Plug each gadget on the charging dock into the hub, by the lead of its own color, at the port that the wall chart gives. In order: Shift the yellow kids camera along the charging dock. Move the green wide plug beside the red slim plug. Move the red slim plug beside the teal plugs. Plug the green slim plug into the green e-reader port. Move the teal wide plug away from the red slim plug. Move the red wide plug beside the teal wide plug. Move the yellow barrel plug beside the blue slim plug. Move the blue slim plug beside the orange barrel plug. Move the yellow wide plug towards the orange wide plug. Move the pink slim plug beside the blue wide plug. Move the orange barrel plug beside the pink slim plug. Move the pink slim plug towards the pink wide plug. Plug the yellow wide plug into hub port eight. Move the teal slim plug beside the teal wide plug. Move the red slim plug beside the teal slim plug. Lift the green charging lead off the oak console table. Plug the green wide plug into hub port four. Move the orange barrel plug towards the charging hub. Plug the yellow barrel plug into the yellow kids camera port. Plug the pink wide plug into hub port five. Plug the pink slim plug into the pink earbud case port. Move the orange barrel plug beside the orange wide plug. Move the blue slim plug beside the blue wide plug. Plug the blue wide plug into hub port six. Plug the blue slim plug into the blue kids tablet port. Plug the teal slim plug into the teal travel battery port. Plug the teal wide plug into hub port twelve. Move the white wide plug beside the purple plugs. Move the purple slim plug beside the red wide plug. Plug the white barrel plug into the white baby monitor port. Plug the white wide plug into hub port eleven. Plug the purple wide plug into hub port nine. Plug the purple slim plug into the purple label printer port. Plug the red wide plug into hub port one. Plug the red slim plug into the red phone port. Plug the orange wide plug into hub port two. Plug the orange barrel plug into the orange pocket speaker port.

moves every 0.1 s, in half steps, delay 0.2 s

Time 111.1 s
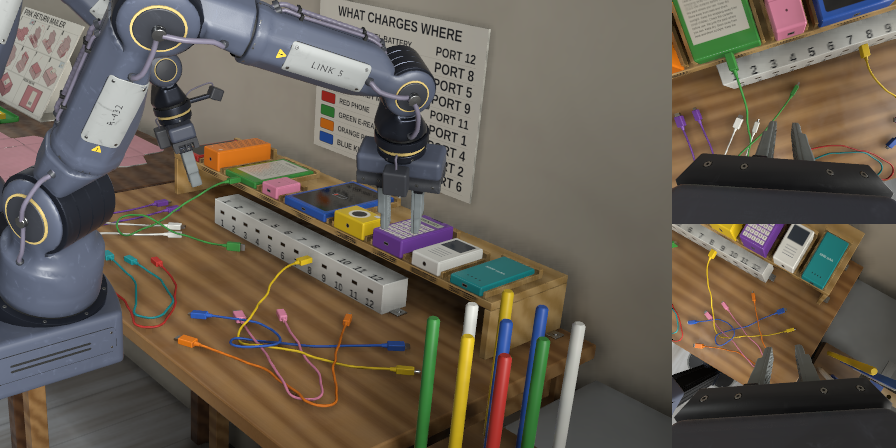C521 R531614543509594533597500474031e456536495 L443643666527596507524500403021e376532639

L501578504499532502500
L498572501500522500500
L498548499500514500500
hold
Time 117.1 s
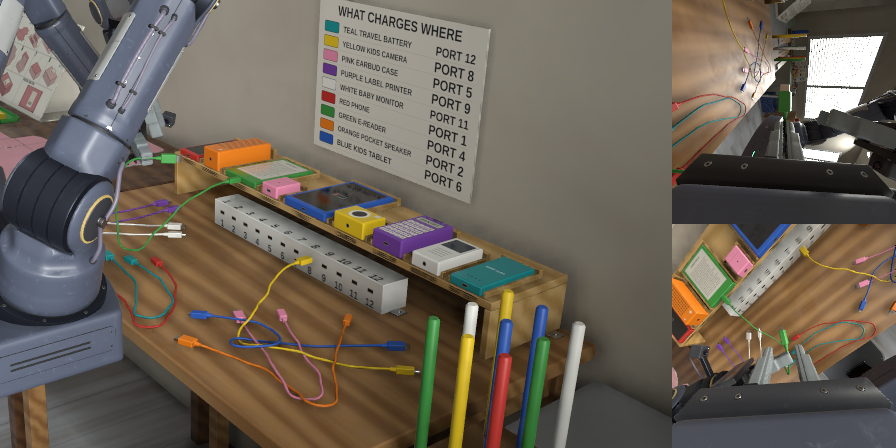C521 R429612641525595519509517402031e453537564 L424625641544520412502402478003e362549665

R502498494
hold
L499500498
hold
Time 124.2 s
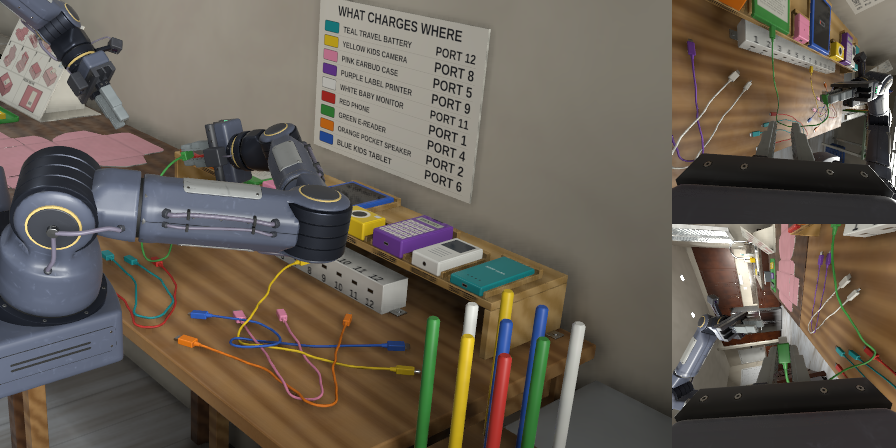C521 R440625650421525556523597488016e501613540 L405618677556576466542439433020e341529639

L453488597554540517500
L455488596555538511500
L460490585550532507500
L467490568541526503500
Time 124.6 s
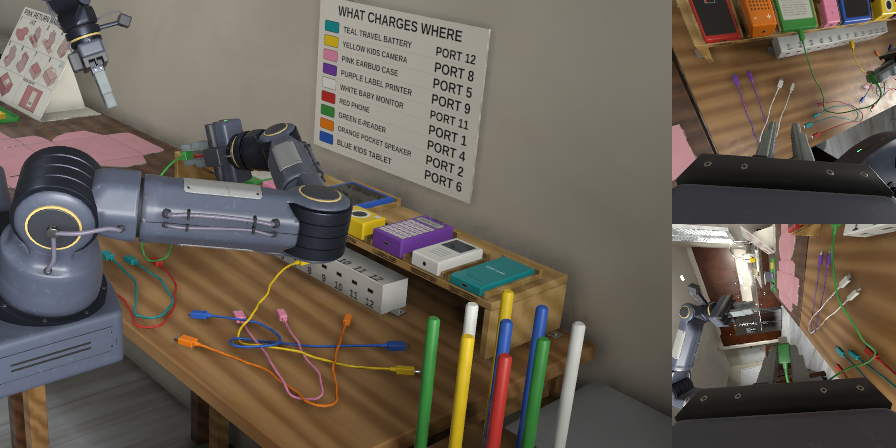C521 R440625650421525556523597488016e501613540 L395616698537592485525474407020e343530642

L477494546527518501500
L488496520513508499500
L498498506
L501498498502500501500
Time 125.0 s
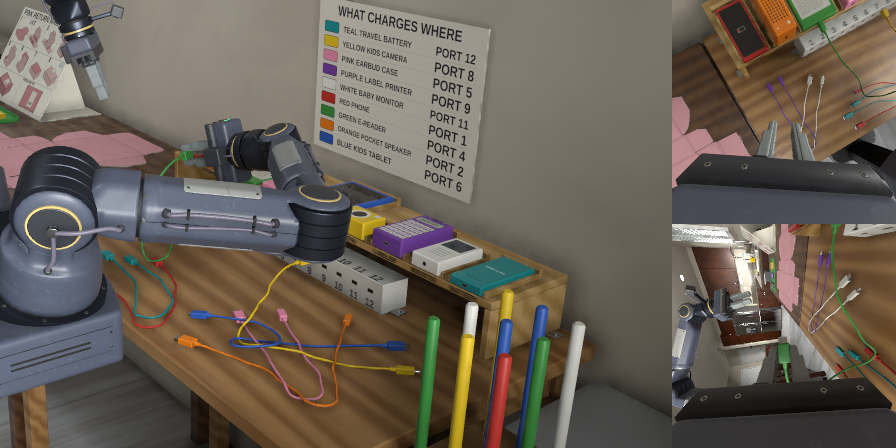C521 R440625650421525556523597488016e501613540 L389614711534594502509499400020e342530642

hold
hold
hold
R497506520497502489500
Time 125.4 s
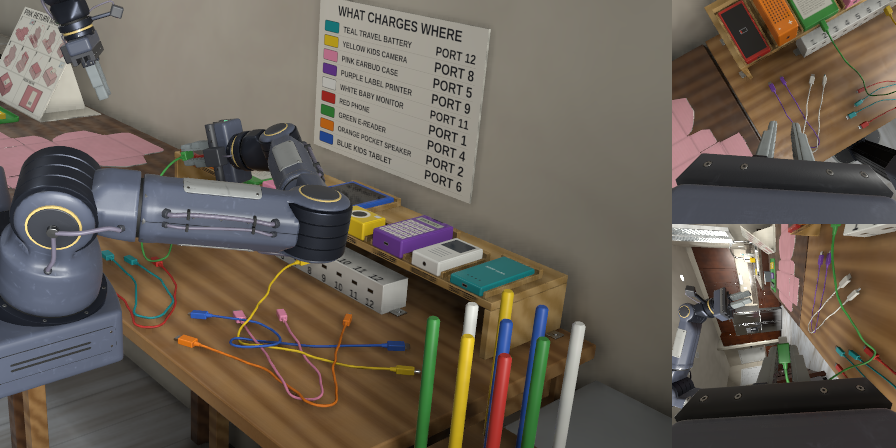C521 R440625650421525556523597488016e501613540 L389614711534594503509500400020e342530641

R492516545490506476500
R486524567482510466500e484418574
R488532574479512461500e471402583 Le501502502
R497542565475516454500e456384585
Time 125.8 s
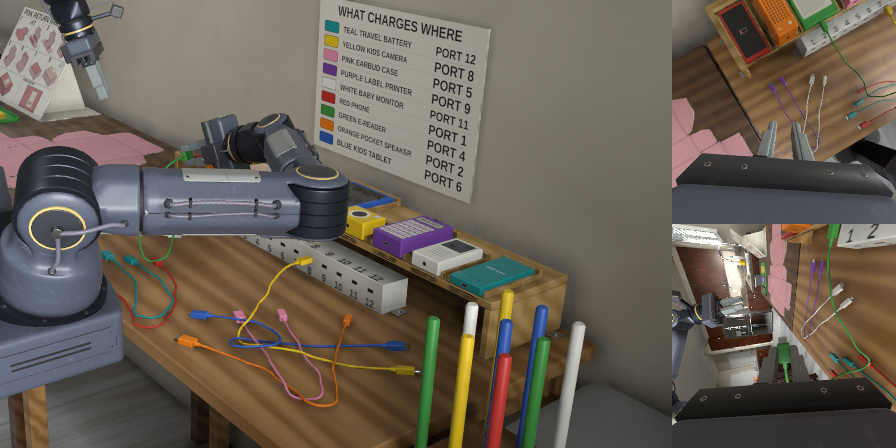C521 R439627657426536557533593483016e500608545 L389614711534594503509500400020e342530641

R509554550471520447500e442374577
R524562525466522441500e429374570
R538576506463524438500
R545580494462526440500
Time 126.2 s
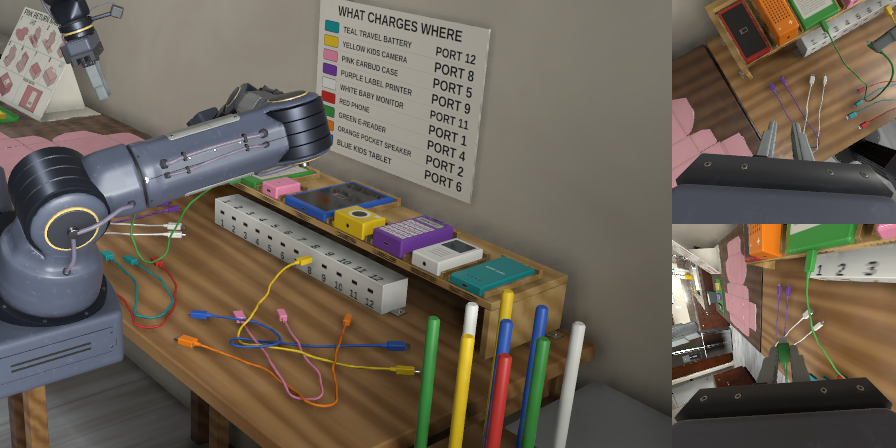C521 R439637670451569553558572461016e492586562 L389614711534594503509500400020e342530641

R547580486460528441500
R555582467461528446500
R559578452465524453500e435492555
R561566459473520464500
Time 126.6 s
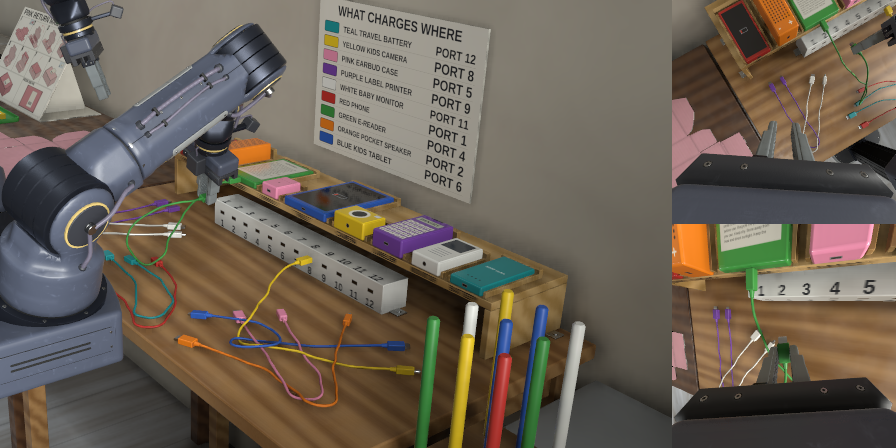C521 R448654669494593535570529435016e473567577 L389614711534594503509500400020e342530641

R558554478480514476500
R551536503489508489500
R543522518
R525508515501500498500
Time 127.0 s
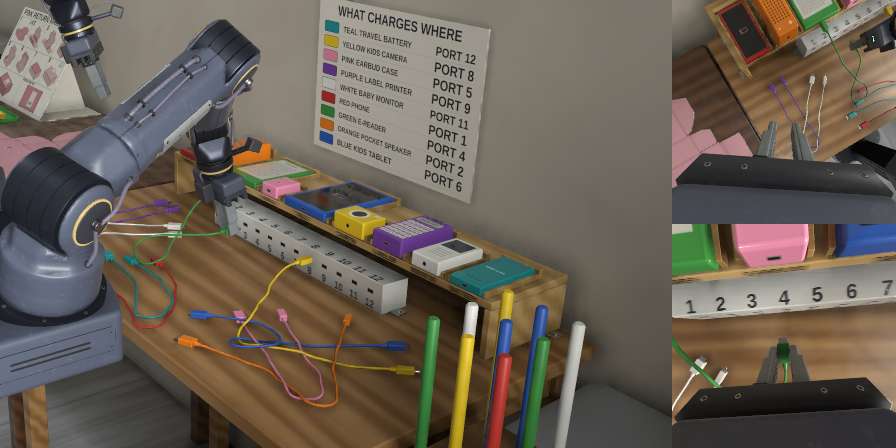C521 R461667663519597517564501423016e463567587 L389614711534594503509500400020e342530641

hold
hold
R499498498
hold
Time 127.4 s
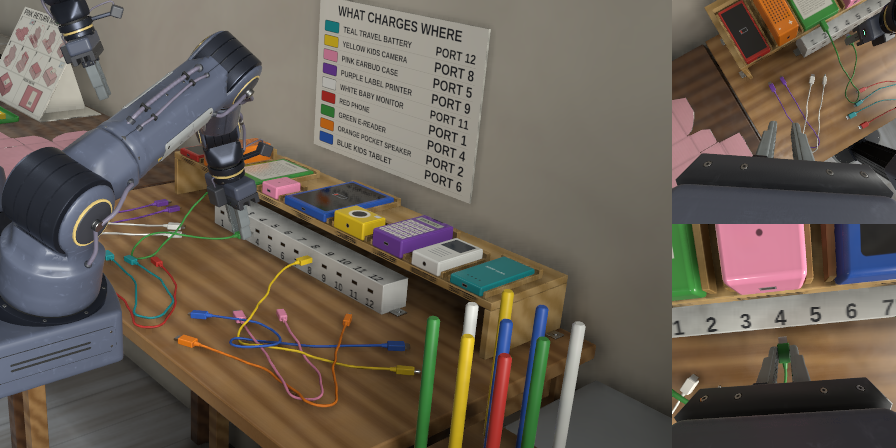C521 R465669666520597516564500423016e463572589 L389614711534594503509500400020e342530641

hold
hold
hold
R508498502
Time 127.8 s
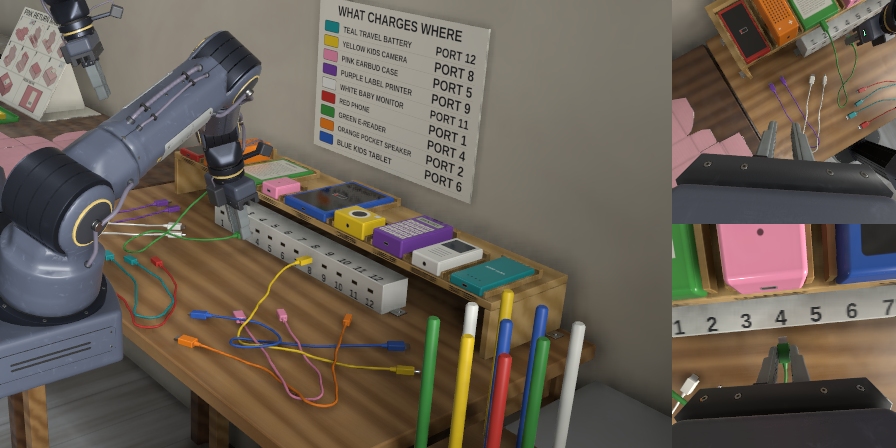C521 R465669666520597517564500423016e463572589 L389614711534594503509500400020e342530641

R514498508
R518500511
R516498511
R516498511
R518498511
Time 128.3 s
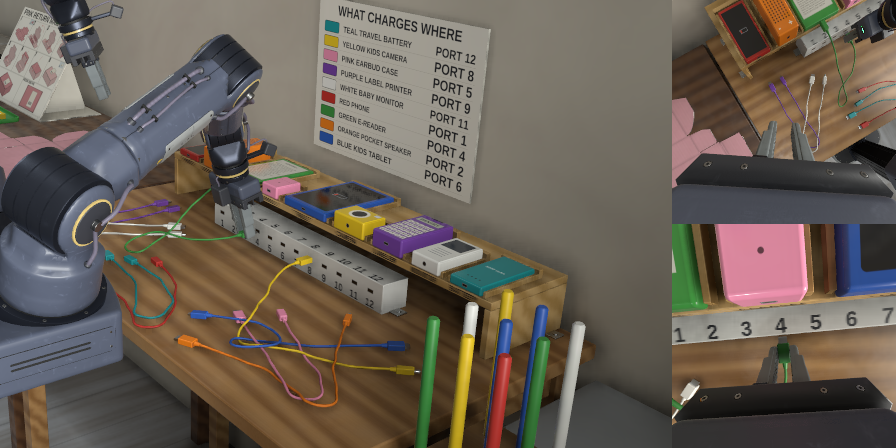C521 R468669667520597516564500423016e464574590 L389614711534594503509500400020e342530641

R521498514
R522498516
R519498513
R516498511
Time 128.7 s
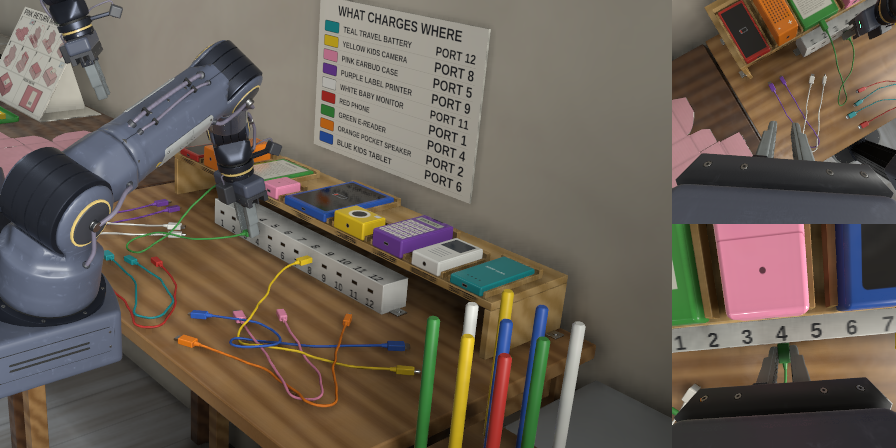C521 R470669669519597515564500423016e464576591 L389614711534594503509500400020e342530641

R507498504
R499498496
R495498495
hold
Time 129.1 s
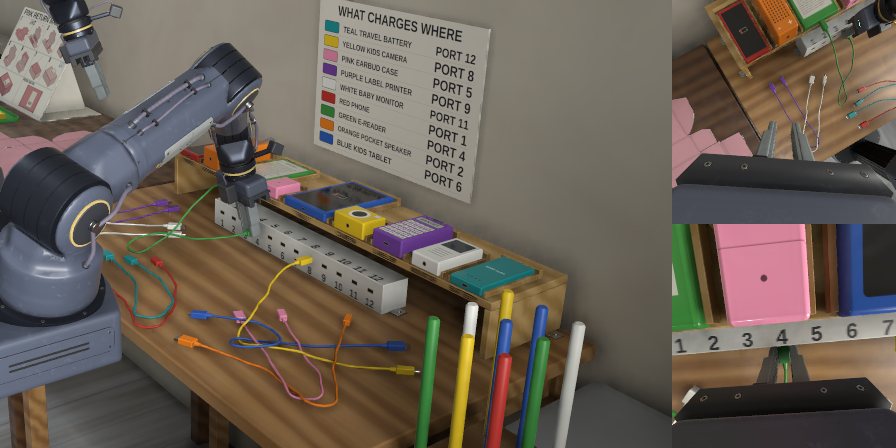C521 R470669669519597515564499423016e464576591 L389614711534594503509500400020e342531642

R497498495
hold
R497498495499500502512
hold
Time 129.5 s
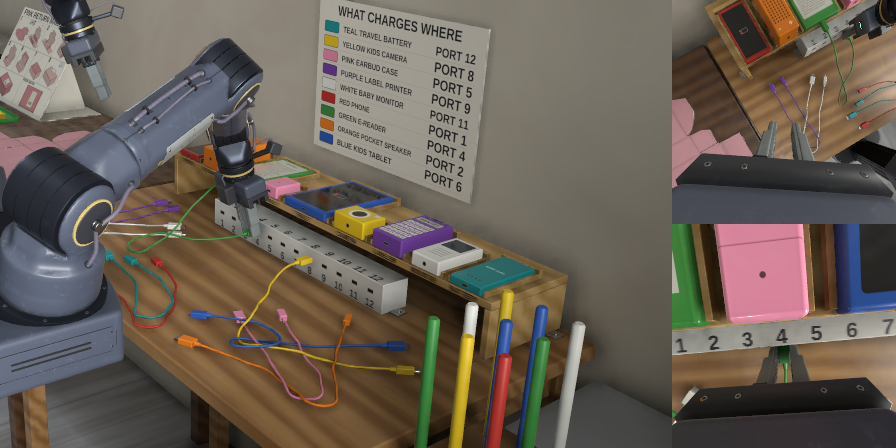C521 R470669669520596517564500423016e464575590 L389615711534594503509500400020e342530641

hold
hold
R499494498 L504498495500500500511
R494474492 L517502482500496500500
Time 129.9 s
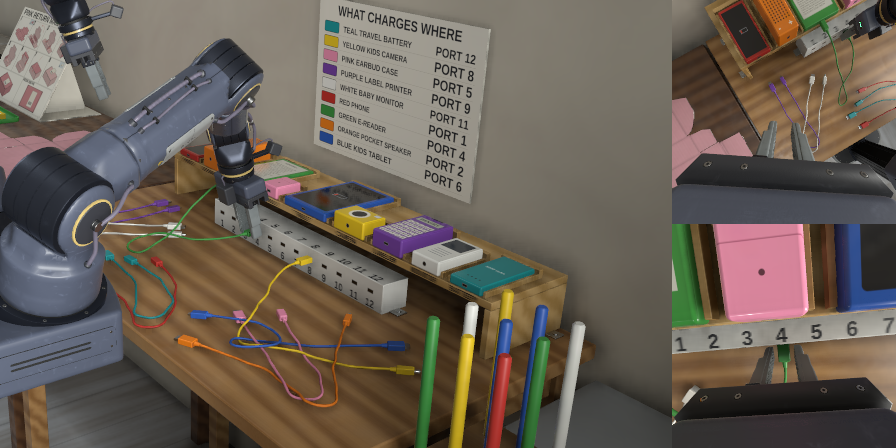C521 R469669669520597516564500423028e464575590 L389614711534594503509500400020e342530641

R489448489e502470484 L535506464500492500500
R481414480e501450473 L556510441501486498500
R481394470501500498503e498434460 L574514425501482498500
R496392447501494498500 L583516415500480500500
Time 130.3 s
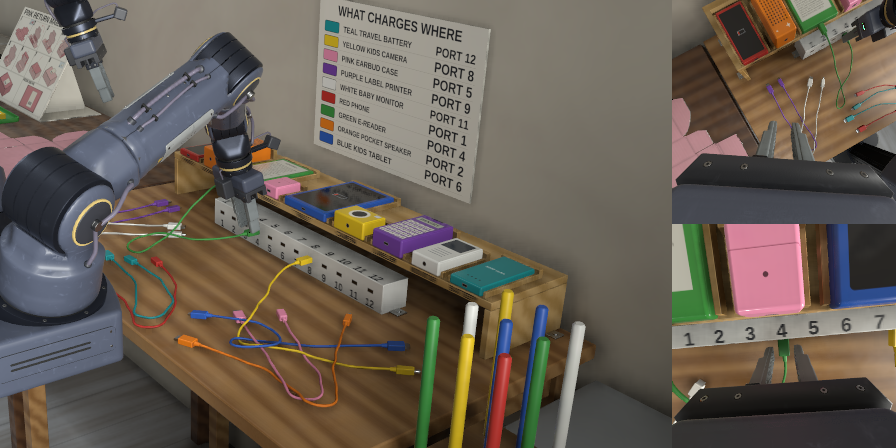C521 R468664668520597516564500423028e464571588 L392615708534594504512500401021e342530640

R517406424500490500500 L589518410500480500500
R542434399500488500500 L591518409501478498500
R558458387501486498500 L592520407501478498500
R563470382501484498500 L589518408500478500500
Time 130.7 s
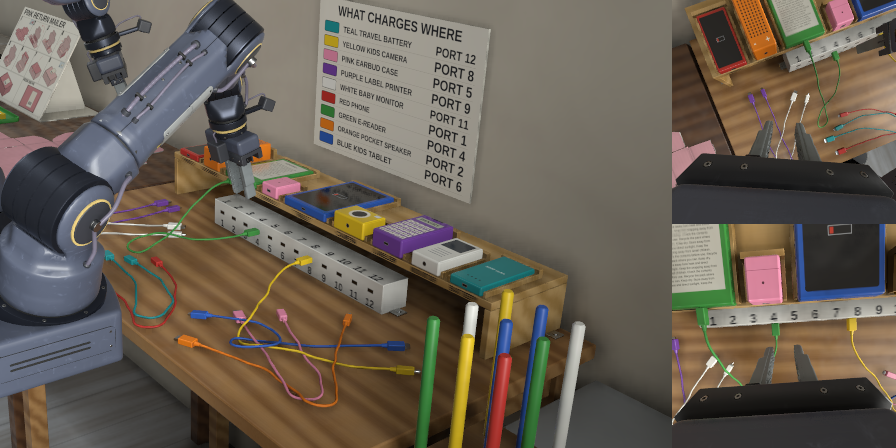C521 R467643658520596518567500425030e466556576 L409619692533594508525500403031e342527635

R566472381501482498500e531462378 L589520408500478500500
R563472382502482501500 L588518412501478498500
R565474385502484501500 L588518412501478498500
R565472385501484498500 L589518410499478498500
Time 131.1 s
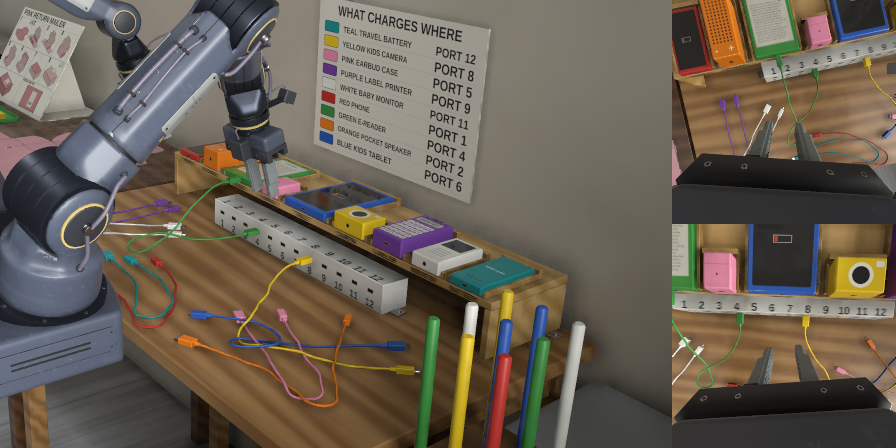C521 R480636634519596521575500434031e472545552 L428623673532594514540500408031e349527635

R563472384501484498500 L589520410499478498500
R563472384502484499500 L587520410501478498500
R565472383502484499500 L589518410501478498500
R562472386500482500500e467490414 L586518412501478498500
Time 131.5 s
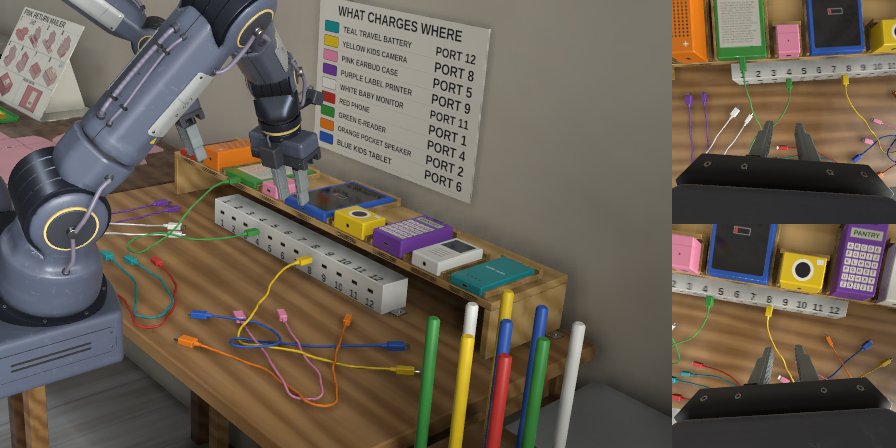C521 R493630610517595525582500443031e471539527 L447628654530593519554500416031e366527633

R560472388500482500500e466492427 L586520413501478498500
R565472385501482498500e462490436 L589520410500478500500
R562472386502484499500 L586518413500478500500
R565472385502484499500 L588520412499478498500
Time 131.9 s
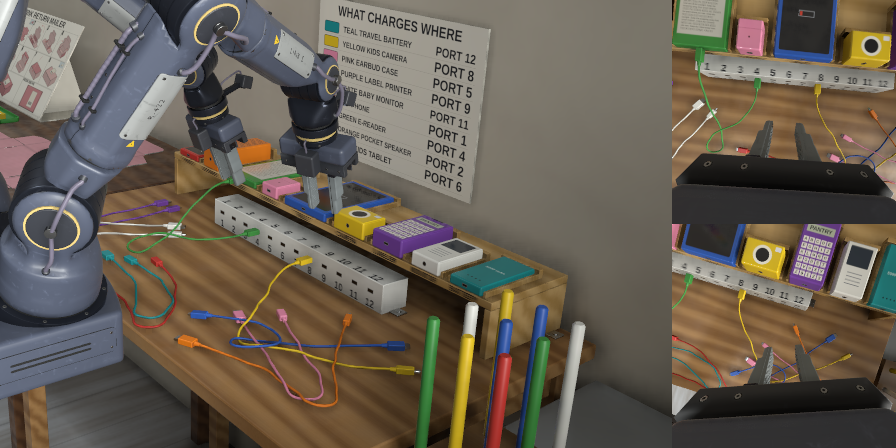C521 R507624586514595528589500454031e463535508 L466632636527593524566500425031e387530622

R562472388501482498500 L585520415501478498500
R559472390501482498500 L582524419501480498500
R555474399501484498500 L574530425501482498500
R544478415501488498500 L566540433501484498500
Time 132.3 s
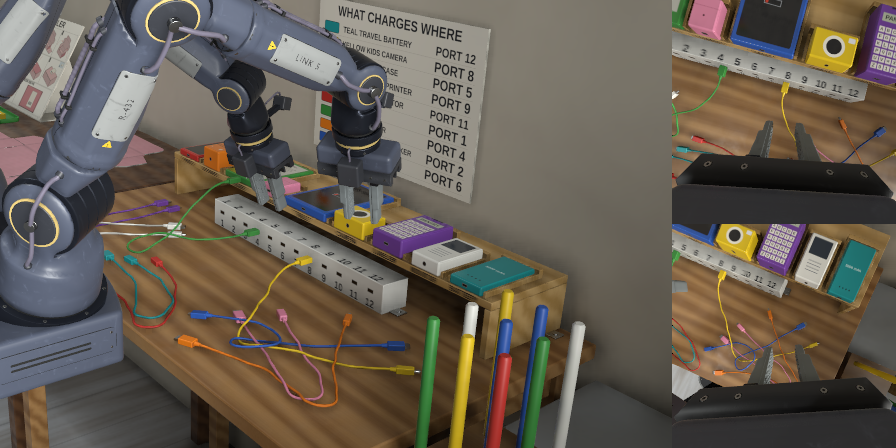C521 R520619562512594531594500465031e456534499 L485636617522593529578501437031e406539608

R531484440500492500500 L555546444501488498500
R515492469500494500500 L549554451499490498500
R503496490 L546558454499490498500
R498498499 L544560454501488498500
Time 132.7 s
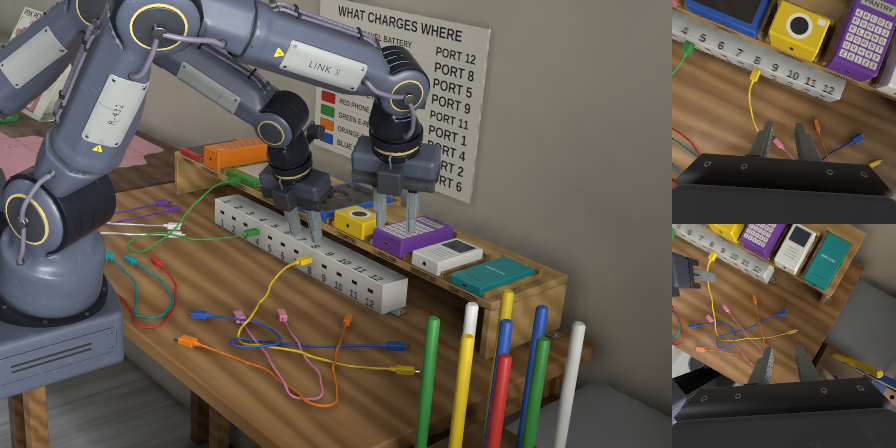C521 R530614544509594533596500473031e456535495 L499645603519593532585501447031e419553597

L543556456501490498500
L538550461501492498500
L529540469500492500500
R496498501 L515522481
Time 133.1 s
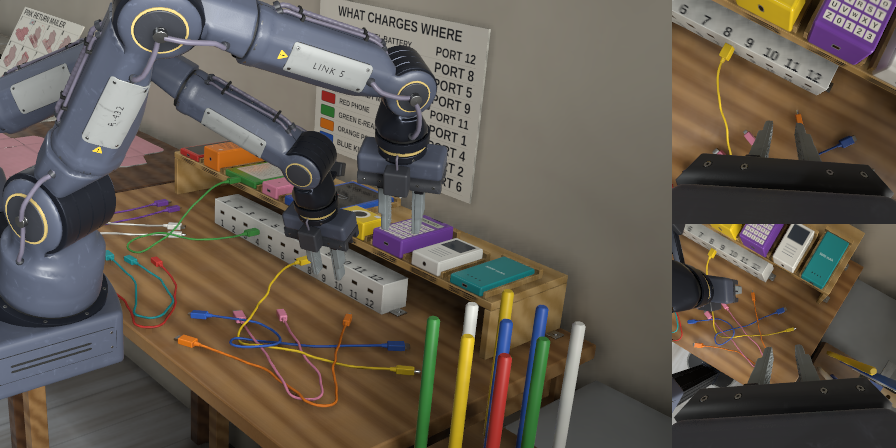C521 R531614543509594533597500475031e456536495 L509657593517593533589500454031e429571589

hold
L499498502
L498498501
hold
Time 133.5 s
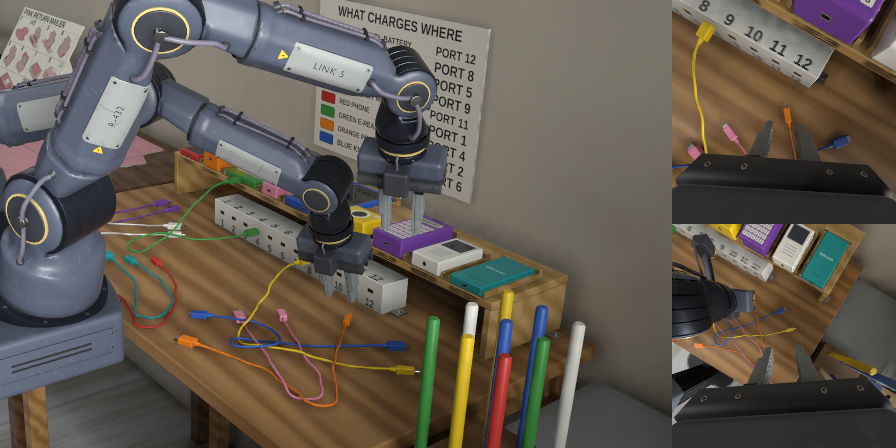C521 R531614543509594533597500475031e456536495 L513663588515593534590501457031e432582586

hold
L496496501
R496496501
hold
L496498501
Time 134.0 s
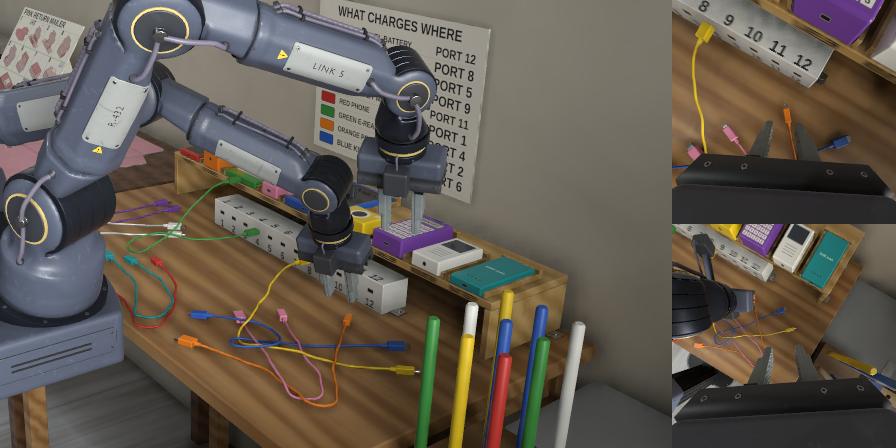C521 R531614543509594533597500475031e456536495 L513663589516593534590501457031e432581586

hold
hold
L503520505
L509540511501502498500
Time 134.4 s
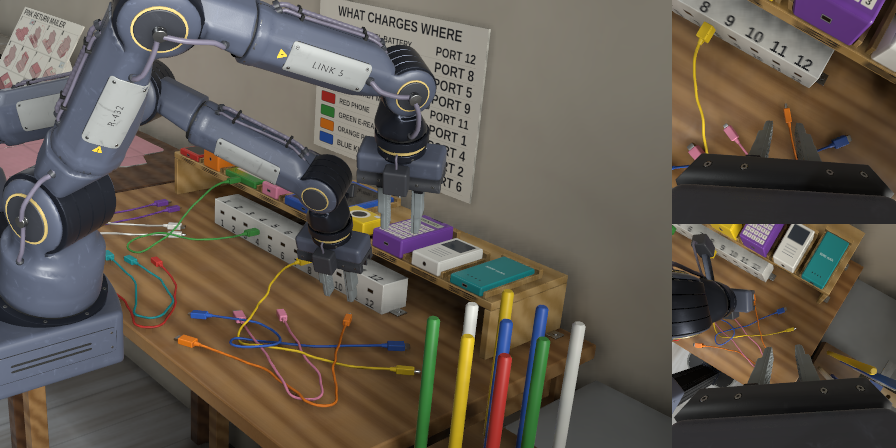C521 R531614543509594533597500475031e456536495 L513663589516593534590501457031e432581586

L511548513
L509542511
L506536510498502499500
L503530511
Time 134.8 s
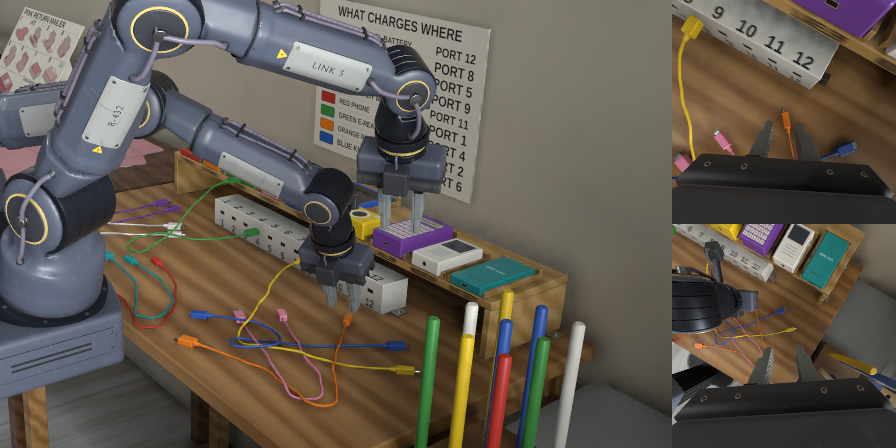C521 R531614543509594533597500475031e456536495 L515670590516593534590500456031e433587586

L500514506
L499504504
hold
L496498501500500500469
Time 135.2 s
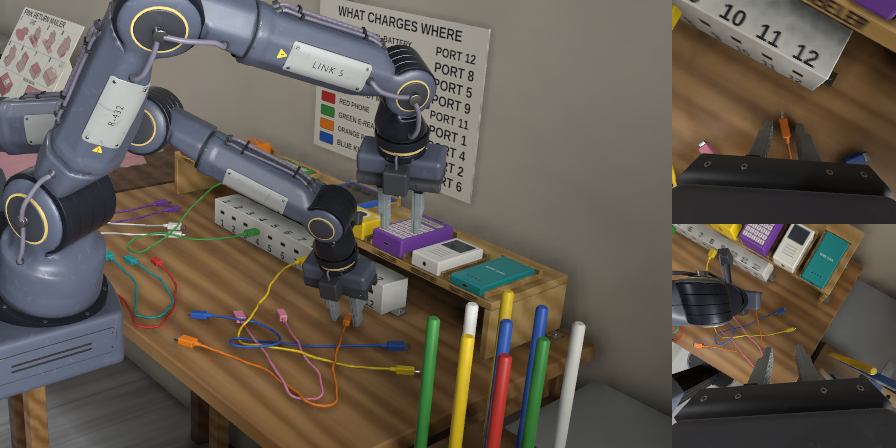C521 R531614543509594533597500475031e456536495 L516676592517593533590500456031e435593587

hold
hold
L498498499
hold
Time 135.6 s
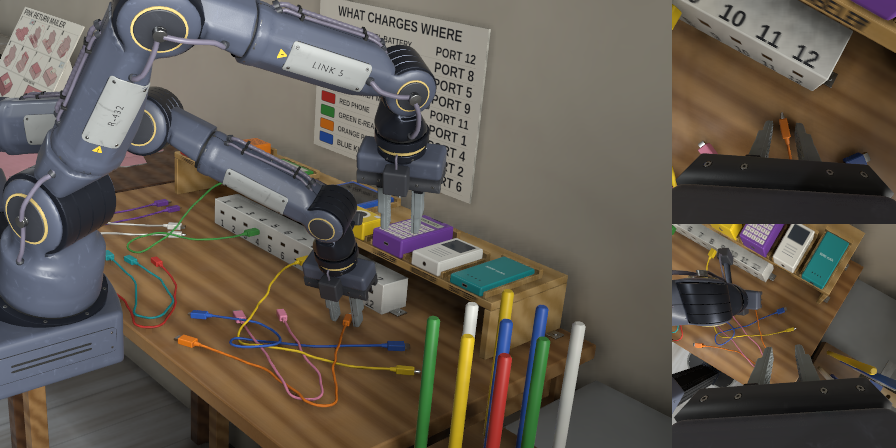C521 R531614543509594533597500475031e456536495 L516676592517593533590500456029e435592588

hold
hold
hold
L485476500500488500500
R498500501500504500493 L473452499500474500500
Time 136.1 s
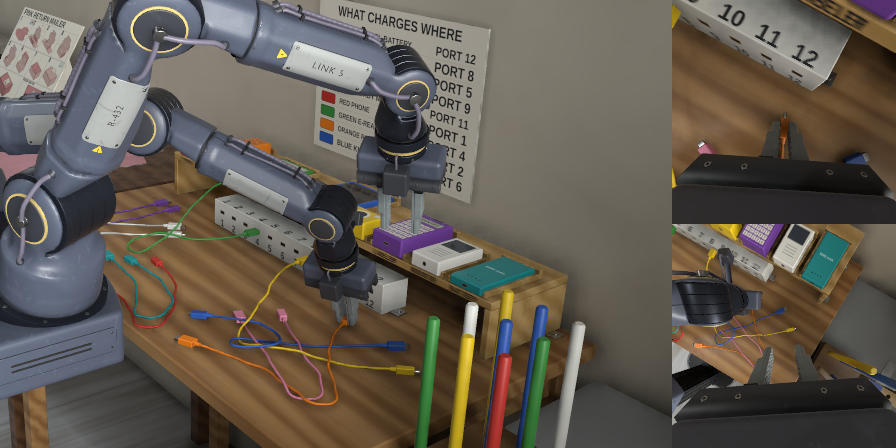C521 R531614543509594533597500475031e456536495 L516676592517593533590500456011e435593588

R497510503500516500500 L465428499501462498500
R498526508498530499500 L457420499502456501500
R501542513498548501500 L448418494500454500500
R502554515496562501500e514504510 L441424490499458502500
